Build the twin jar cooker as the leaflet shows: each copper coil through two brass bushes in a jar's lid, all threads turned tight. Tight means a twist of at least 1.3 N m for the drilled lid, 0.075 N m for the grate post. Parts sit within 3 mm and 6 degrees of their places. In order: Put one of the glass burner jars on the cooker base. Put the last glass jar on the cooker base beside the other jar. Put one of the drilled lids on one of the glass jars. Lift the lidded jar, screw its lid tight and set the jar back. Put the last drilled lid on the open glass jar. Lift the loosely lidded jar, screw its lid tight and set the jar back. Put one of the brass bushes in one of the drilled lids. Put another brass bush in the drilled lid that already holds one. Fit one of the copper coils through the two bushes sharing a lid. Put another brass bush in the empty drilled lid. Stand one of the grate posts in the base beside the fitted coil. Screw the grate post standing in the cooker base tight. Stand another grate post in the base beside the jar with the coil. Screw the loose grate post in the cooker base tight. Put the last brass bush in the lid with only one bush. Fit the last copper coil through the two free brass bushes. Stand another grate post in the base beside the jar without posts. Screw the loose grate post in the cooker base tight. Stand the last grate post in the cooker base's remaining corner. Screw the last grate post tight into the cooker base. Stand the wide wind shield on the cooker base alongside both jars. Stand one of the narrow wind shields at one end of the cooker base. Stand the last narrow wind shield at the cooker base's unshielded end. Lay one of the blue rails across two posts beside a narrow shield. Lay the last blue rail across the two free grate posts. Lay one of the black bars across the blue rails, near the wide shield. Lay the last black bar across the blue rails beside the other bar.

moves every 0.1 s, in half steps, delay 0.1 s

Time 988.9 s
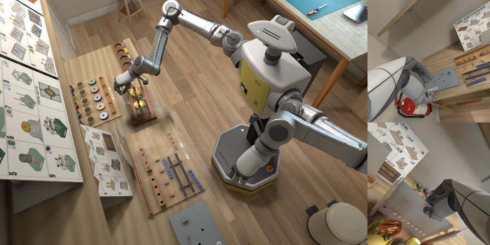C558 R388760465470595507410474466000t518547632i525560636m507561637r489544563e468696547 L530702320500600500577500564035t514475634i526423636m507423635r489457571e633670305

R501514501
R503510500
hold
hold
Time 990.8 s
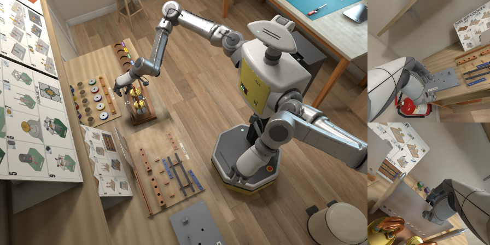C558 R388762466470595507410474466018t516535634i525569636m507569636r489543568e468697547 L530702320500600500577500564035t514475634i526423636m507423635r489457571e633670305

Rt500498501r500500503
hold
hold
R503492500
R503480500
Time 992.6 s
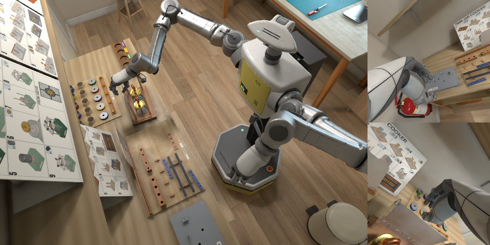C558 R389746453471596503410474465020t516533635i526568635m507569635r489543571e464691539 L530702320500600500577500564035t514475634i526423636m507423635r489457571e633670305

R506484399494496498500e460500427
R508494397494494498500e463504427
R506498399493494499500e466508424
R505500398491494498500
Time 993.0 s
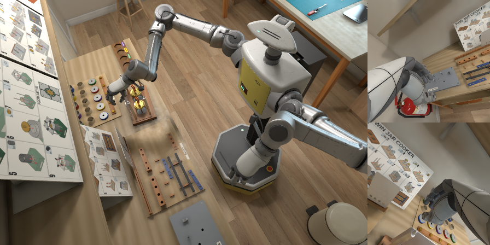C558 R390744432473596499411475463020t516533635i526568635m507569635r489543571e456692525 L530702320500600500577500564035t514475634i526423636m507423635r489457571e633670305

R505502398491494498500
R506510399494496498500
R507522410494496498500
R506530420493496499500e483528432
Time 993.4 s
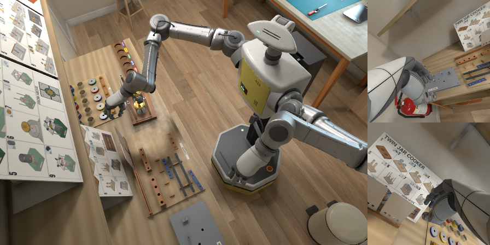C558 R390746411476597494411475461020t516533635i526568635m507569635r489543571e451696508 L530702320500600500577500564035t514475634i526423636m507423635r489457571e633670305

R503528442
R503520463496498502500
R503510484497498500500
hold
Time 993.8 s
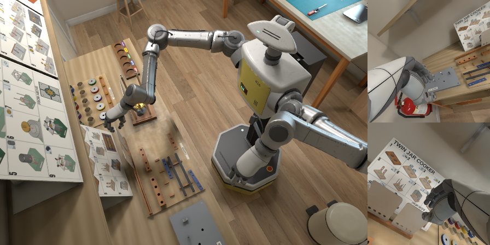C558 R391751399476597491412474460020t516533635i526568635m507569635r489543571e449699501 L530702319500600500577500564035t514475634i526423636m507423635r489457571e633669306

hold
hold
hold
R500500503
R499500504
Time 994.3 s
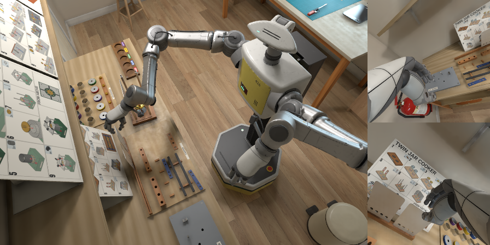C558 R391751399477597490412474460020t516533635i526568635m507569635r489543571e449699501 L530702320500600500577500564035t514475634i526423636m507423635r489457571e633669306

hold
hold
hold
R499510501500502497500
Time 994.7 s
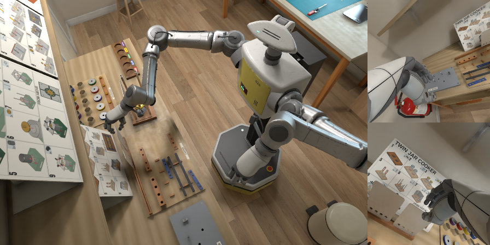C558 R391751399477597490412474460020t516533635i526568635m507569635r489543571e449700501 L530702320500600500577500564035t514475634i526423636m507423635r489457571e633669306

R494524500500504497500
R494532500500504497500
R499532501
R501530501
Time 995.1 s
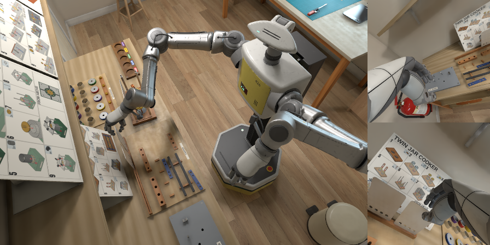C558 R390757399478597490411476461020t516533635i526568635m507569635r489543571e449703500 L530702320500600500577500564035t514475634i526423636m507423635r489457571e633669306

R503528503
hold
R502504504
hold
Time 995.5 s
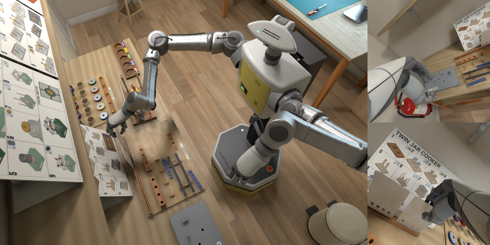C558 R390761399478597490411476462020t516533635i526568635m507569635r489543571e449706499 L530702320500600500577500564035t514475634i526423636m507423635r489457571e633669306

hold
Rt500503500m500498500
Rt501506500i500497501m500495500
Rt501506500
Rt501505500i500495500m500495500
R501498501t501505500i500493500m500495500
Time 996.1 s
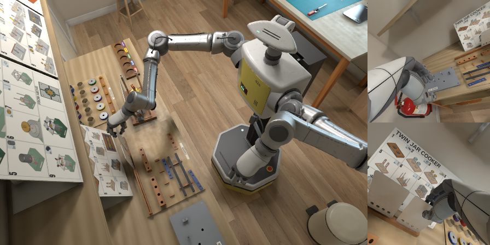C558 R390761399478597490411476462011t517538635i526566636m507564635r489543571e449706500 L530702320500600500577500564035t514475634i526423636m507423635r489457571e633669306

Rt501505500i500494500m500495500
Rt501505500i500494500m500495500
Rt501504500i500494500m500495500
Rt500504499i499497499m500498499
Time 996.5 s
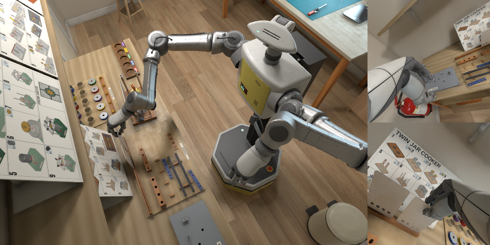C558 R390761399478597490411476462000t517543635i526559636m507559636r489543571e449706499 L530702320500600500577500564035t514475634i526423636m507423635r489457571e633669306

Rt501508497i499496498m499497498r500501498
Rt501513495i498495497m499496497r500500497
Rt502515494i499497497m500497498r500500497
Rt501513495m500498499r500500497
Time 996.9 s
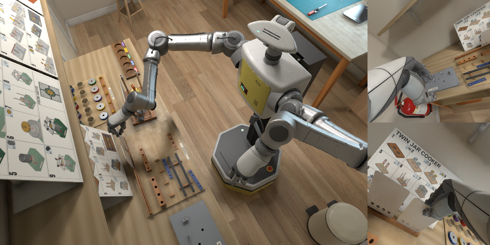C558 R390761399478597490411476462000t517542635i525556636m506557635r489544569e449706499 L530702320500600500577500564035t514475634i526423636m507423635r489457571e633669306

Rt501512495r500500497
Rt501510497i499494498m499495498r500500497
Rt500509497i499494498r500501497
Rt500509497m500495497r500501497
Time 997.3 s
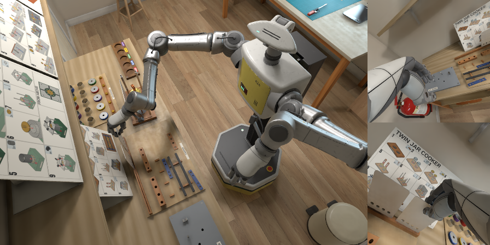C558 R390761399478597490411476461000t518545634i526559636m507559635r489544565e449706499 L530702320500600500577500564035t514475634i526423636m507423635r489457571e633669306

Rt502510496i499499499m501500500
Rt502512495i499498499
Rt502511496m499499500
Rt502509497i499495498m499497499
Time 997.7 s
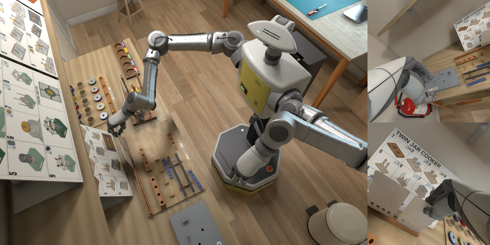C558 R390761399478597490411476462000t518546633i525560636m507561636r489545563e449706499 L530702320500600500577500564035t514475634i526423636m507423635r489457571e633669306

Rm499495498
Rm499495498
Rt502509496
hold
hold
